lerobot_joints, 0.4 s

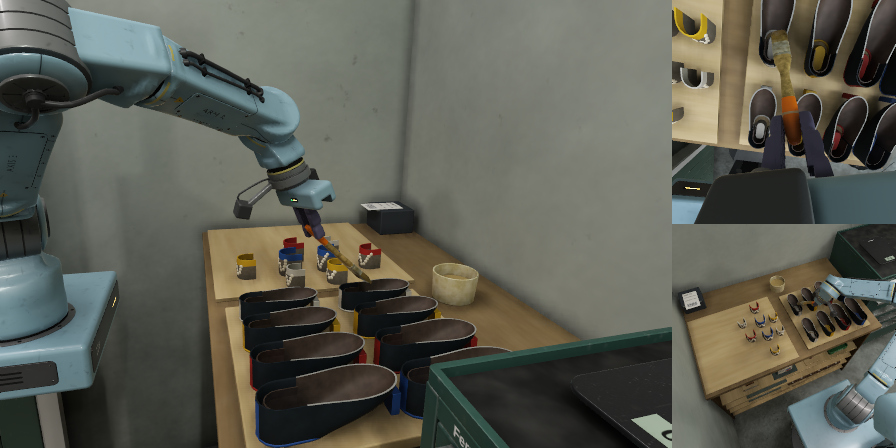R joints 69 53 88 117 -91 66 6, 539 -99 190, 37 2 -93, 38 -91 13, 16. Torso joints 467. Camera 357 -820 416, 29 92 -28, 96 -29 3
{"j1.pos": 69.3, "j2.pos": 52.9, "j3.pos": 88.4, "j4.pos": 116.8, "j5.pos": -90.6, "j6.pos": 66.4, "j7.pos": 6.3, "grip.pos": 22, "t1.pos": 466.9}

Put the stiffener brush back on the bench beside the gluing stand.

{"j1.pos": 61.7, "j2.pos": 51.9, "j3.pos": 73.3, "j4.pos": 110.0, "j5.pos": -115.9, "j6.pos": 56.9, "j7.pos": 2.9, "grip.pos": 0, "t1.pos": 467.2}
